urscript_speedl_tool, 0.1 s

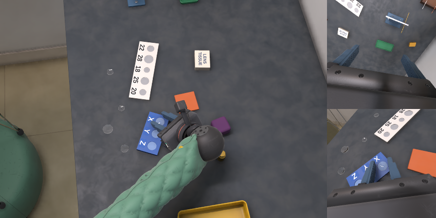R -9 1183 520, -55 61 57, 72 0 69, 31. L 3 910 943, 0 100 0, -24 0 97, 110. Camera 1207, 0 91 42, 100 0 0

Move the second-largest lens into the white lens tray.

speedl(in_tool([0.000, 0.000, 0.000, 0.00, 0.00, 0.00]), a=5) # right
rq_move(183) # right
speedl(in_tool([0.000, 0.000, 0.000, 0.00, 0.00, 0.00]), a=5) # left
rq_move(0) # left
